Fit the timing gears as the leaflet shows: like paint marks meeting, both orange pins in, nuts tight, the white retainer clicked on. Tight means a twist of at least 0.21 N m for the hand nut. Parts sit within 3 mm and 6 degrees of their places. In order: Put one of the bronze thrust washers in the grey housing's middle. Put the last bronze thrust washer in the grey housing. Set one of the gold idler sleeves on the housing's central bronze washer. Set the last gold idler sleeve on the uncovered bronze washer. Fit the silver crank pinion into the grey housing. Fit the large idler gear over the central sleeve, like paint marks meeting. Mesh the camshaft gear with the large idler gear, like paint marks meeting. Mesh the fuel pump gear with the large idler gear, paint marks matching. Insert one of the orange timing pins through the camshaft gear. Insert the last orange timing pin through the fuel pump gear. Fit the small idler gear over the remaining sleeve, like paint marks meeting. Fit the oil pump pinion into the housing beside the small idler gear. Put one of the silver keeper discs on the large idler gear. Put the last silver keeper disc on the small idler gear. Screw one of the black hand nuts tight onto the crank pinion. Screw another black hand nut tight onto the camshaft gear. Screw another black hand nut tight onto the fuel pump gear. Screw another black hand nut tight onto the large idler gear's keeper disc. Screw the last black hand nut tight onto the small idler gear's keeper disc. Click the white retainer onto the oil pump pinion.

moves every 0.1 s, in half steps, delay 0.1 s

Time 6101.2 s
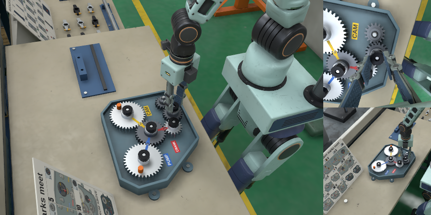C549 R524679410500600500572500570031e570534417

R500500500500500500509
hold
hold
hold
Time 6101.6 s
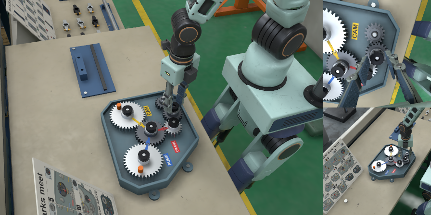C549 R524679410500600500572500570041e570534417

hold
hold
hold
R500500500500500500478
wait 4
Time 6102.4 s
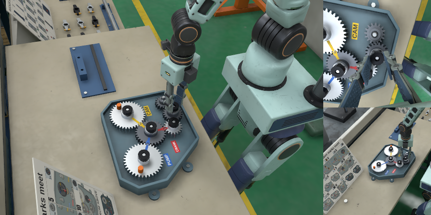C549 R524679410500600500572500570032e570534417

hold
hold
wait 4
R500500500500500500514
R500500500500500500509
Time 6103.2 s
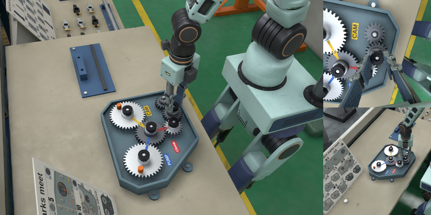C549 R524679410500600500572500570031e570534417

hold
hold
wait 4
R500500500500500500478
hold
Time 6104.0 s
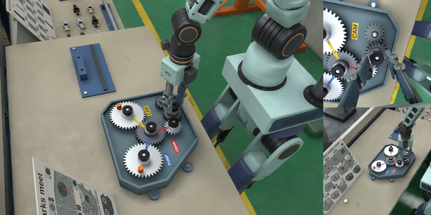C549 R524679410500600500572500570041e570534417

hold
hold
hold
hold
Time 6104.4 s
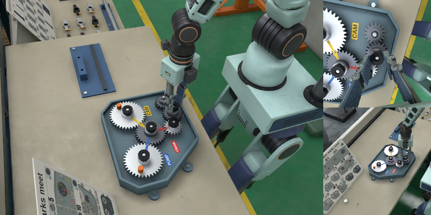C549 R524679410500600500572500570032e570534417

hold
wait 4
R500500500500500500515
R500500500500500500509
hold
